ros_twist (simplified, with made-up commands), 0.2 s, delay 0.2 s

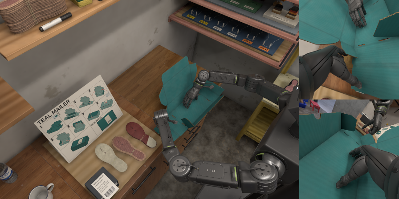R 562 -151 923, -7 6 -100, 9 99 5, 81, tips 13 -12 103, 18 89 104, 3 90 105, -11 90 102, -24 88 86. L 606 100 958, -2 4 -100, -53 84 5, 61, tips 13 11 103, 12 -90 103, 5 -37 62, -8 -34 55, -18 -33 50. Base. Camera 221 696 2082, 39 -47 -79, -76 -65 1

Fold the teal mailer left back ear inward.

right_twist: {linear: {x: 0.000, y: 0.000, z: 0.000}, angular: {x: 0.00, y: 0.00, z: 0.00}}
right_gripper: {position: 0.073}
right_thumb: {thumb_x: 0.000, thumb_y: 0.000, thumb_z: 0.000}
right_index: {index_x: 0.000, index_y: 0.000, index_z: 0.000}
right_middle: {middle_x: 0.000, middle_y: 0.000, middle_z: 0.000}
right_ring: {ring_x: 0.000, ring_y: 0.000, ring_z: 0.000}
right_little: {little_x: 0.000, little_y: 0.000, little_z: 0.000}
left_twist: {linear: {x: -0.017, y: -0.142, z: 0.012}, angular: {x: 0.03, y: 0.01, z: 0.11}}
left_gripper: {position: 0.061}
left_thumb: {thumb_x: 0.000, thumb_y: 0.000, thumb_z: 0.000}
left_index: {index_x: 0.000, index_y: 0.000, index_z: 0.000}
left_middle: {middle_x: 0.000, middle_y: 0.000, middle_z: 0.000}
left_ring: {ring_x: 0.000, ring_y: 0.000, ring_z: 0.000}
left_little: {little_x: 0.000, little_y: 0.000, little_z: 0.000}
cmd_vel: {linear: {x: 0.000, y: 0.000}, angular: {z: 0.00}}
